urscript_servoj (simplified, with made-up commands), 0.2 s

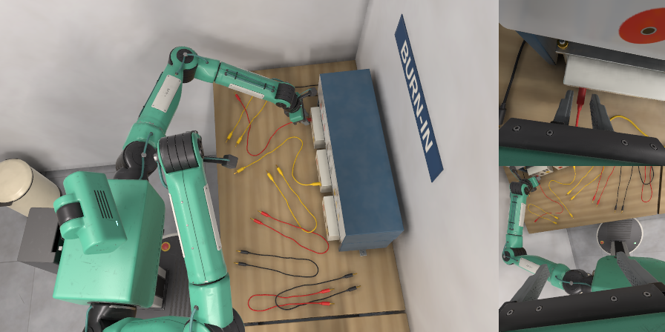R joints 128 -1 -59 83 -53 103 -83, 315 147 650, -3 26 -97, 11 -96 -26, 110. L joints 57 78 -77 88 75 -47 22, 592 610 46, 42 4 -91, 12 -99 1, 28. Torso joints 706. Base. Camera 529 -246 1611, -9 38 -92, 100 5 -8
right: servoj([2.2277, -0.0166, -1.0382, 1.4449, -0.9288, 1.7940, -1.4496])
right: rq_move(0)
left: servoj([0.9957, 1.3685, -1.3489, 1.5331, 1.3102, -0.8119, 0.3811])
left: rq_move(191)
set_torso([0.706])
set_base([0.000, 0.000, 0.0000])

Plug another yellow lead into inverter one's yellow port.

right: servoj([2.2282, -0.0160, -1.0376, 1.4464, -0.9283, 1.7938, -1.4482])
left: servoj([1.0133, 1.4020, -1.3367, 1.5695, 1.3468, -0.8583, 0.2803])
left: rq_move(198)
set_base([0.000, 0.000, -0.0001])
